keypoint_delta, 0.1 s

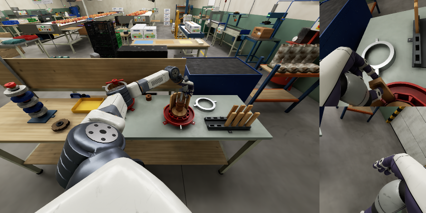R 612 100 -122, 0 100 0, 76 0 65, 96, tips 15 -12 123, 21 106 124, 4 106 125, -13 107 122, -28 104 102. L 201 469 621, 20 97 -17, -84 8 -53, 9, tips 16 -29 124, 18 -60 126, 7 -45 63, -10 -43 56, -22 -42 51. Head 50 43. Camera 648, 0 68 74, 100 0 0

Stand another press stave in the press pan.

R500500500500500500500500499 L503469497496501497508499508t500503500i498492499m500501505r500502506l500501504 E499500
